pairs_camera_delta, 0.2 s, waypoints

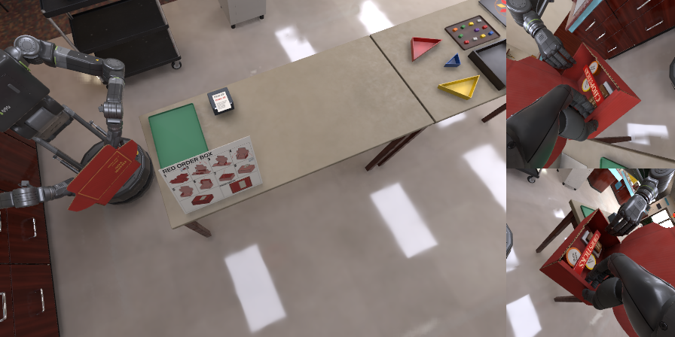R -773 109 1202, 20 45 87, 57 -77 27, 6, tips 16 37 124, 22 57 126, 3 58 125, -12 55 121, -28 53 109. L -628 -86 1269, 20 45 87, 59 -76 26, 5, tips 15 -38 124, 21 -58 125, 4 -57 125, -12 -58 121, -27 -57 109. Base. Camera 1309, -3 -35 -94

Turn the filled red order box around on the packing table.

R: position x=+0 y=+2 z=-1 rotation rx=-0.1 ry=+0.1 rz=+0.3 grip=-6 thumb thumb_x=+1 thumb_y=+10 thumb_z=-3 index index_x=-1 index_y=-8 index_z=-3 middle middle_x=+0 middle_y=-4 middle_z=-2 ring ring_x=+0 ring_y=+0 ring_z=-1 little little_x=+0 little_y=+0 little_z=+0 | L: position x=+2 y=+0 z=-1 rotation rx=+0.0 ry=+0.0 rz=-0.2 grip=-5 thumb thumb_x=+0 thumb_y=-13 thumb_z=-5 index index_x=-1 index_y=+8 index_z=-3 middle middle_x=+0 middle_y=+10 middle_z=-5 ring ring_x=+0 ring_y=+4 ring_z=-2 little little_x=+0 little_y=+0 little_z=+0 | base forward=+45 left=-41 turn_left=+0.9
